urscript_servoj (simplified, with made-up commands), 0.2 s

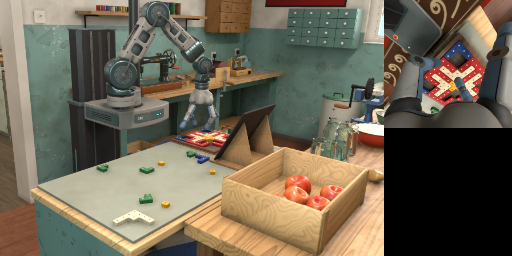R joints 46 -109 24 116 0 39 62, 339 192 68, 1 1 -100, 100 0 1, 51, tips 0 -34 158, 124 0 138, 0 36 157, -124 0 138. Torso joints 588. Base. Camera 1306 -1052 507, -61 74 -28, 77 64 3
servoj([0.8083, -1.8948, 0.4214, 2.0278, 0.0025, 0.6851, 1.0837])
rq_move(175)
set_thumb([0.000, -0.034, 0.158])
set_index([0.124, 0.000, 0.138])
set_middle([0.000, 0.036, 0.157])
set_ring([-0.124, 0.000, 0.138])
set_torso([0.588])
set_base([0.000, 0.000, 0.0000])

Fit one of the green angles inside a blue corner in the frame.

servoj([0.9134, -1.8955, 0.3199, 2.1630, 0.0023, 0.6551, 0.9731])
rq_move(184)
set_thumb([0.000, -0.031, 0.157])
set_middle([0.000, 0.033, 0.157])
set_base([0.000, 0.000, 0.0002])
